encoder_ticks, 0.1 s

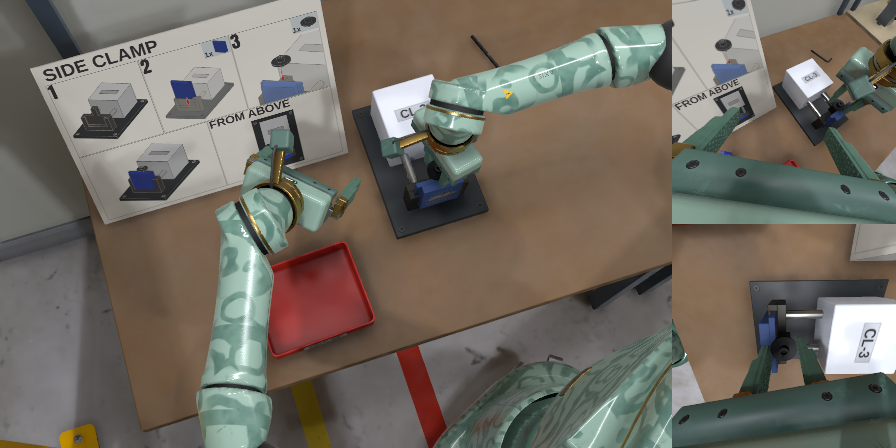R joints 93 21 -96 85 -124 100 136, 515 -80 117, 0 0 -100, 98 -20 0, 33. L joints 104 38 -103 84 -71 48 -49, 605 90 228, 26 -67 -70, -93 -37 0, 110. Torso joints 329. Base. Camera 271 345 1273, 23 -20 -95, -67 -74 0
3108,2283,959,3015,641,3181,3594,33,3227,2478,879,3003,1239,2598,1490,110,329,0,0,2048

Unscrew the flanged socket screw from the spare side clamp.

3109,2282,959,3012,642,3181,3591,23,3226,2478,879,3002,1239,2598,1490,110,330,0,0,2048
